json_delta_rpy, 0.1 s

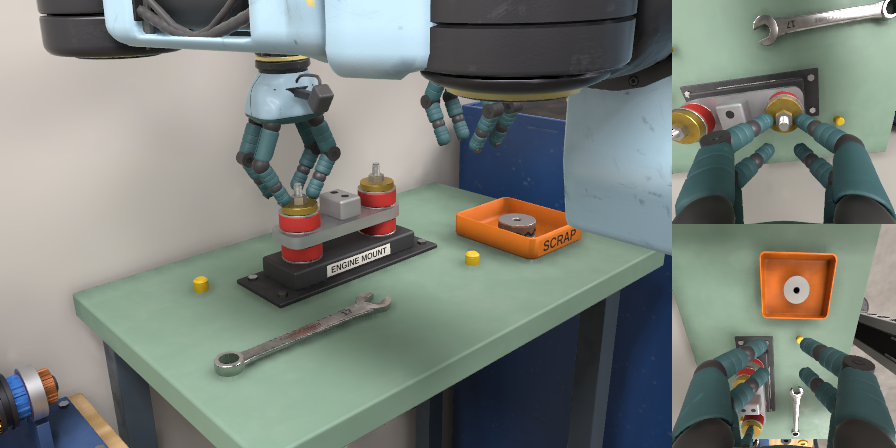R 423 -154 149, 0 0 -100, -100 -1 0, 33, tips 18 -25 130, 19 24 131, -19 25 131, -19 -25 131. L 512 55 111, 0 0 -100, 14 99 0, 21, tips 19 19 131, 19 -19 131, -19 -18 131, -19 19 131. Base. Camera -119 495 346, 73 -59 -35, -64 -77 -4

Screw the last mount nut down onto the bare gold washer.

{"left": {"position": {"x": 0.6, "y": 0.3, "z": 0.6}, "rotation": {"roll": 0.0, "pitch": 0.0, "yaw": 1.1}, "grip": 0.10}}
